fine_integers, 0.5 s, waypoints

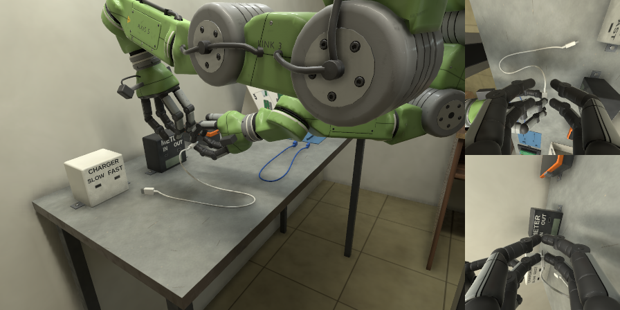R 499 -20 101, 95 1 -32, -31 -17 -93, 0, tips 18 -8 144, 18 6 144, -18 9 146, -18 -9 146. L 508 51 143, -18 -17 -97, 98 0 -18, 23, tips 18 20 146, 18 -20 146, -18 -20 147, -18 20 147. Base. Camera 26 495 343, 55 -74 -38, -82 -57 -5
49887,-1956,10127,-15945,13324,-11353,0,1841,-841,14379,1842,587,14420,-1842,914,14638,-1842,-949,14628,50775,5127,14317,-21788,-22161,3957,2320,1842,1960,14626,1842,-1960,14641,-1842,-1978,14667,-1842,1996,14679,0,0,0

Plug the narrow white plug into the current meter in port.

49220,-2396,10195,-13665,13509,-10995,0,1841,1802,12654,1842,-2854,11703,-1842,-3316,11531,-1842,3254,11524,50742,3388,13754,-21667,-22220,4571,2340,1842,2001,14671,1842,-1967,14637,-1842,-1956,14660,-1842,1966,14664,-13,-8,-1
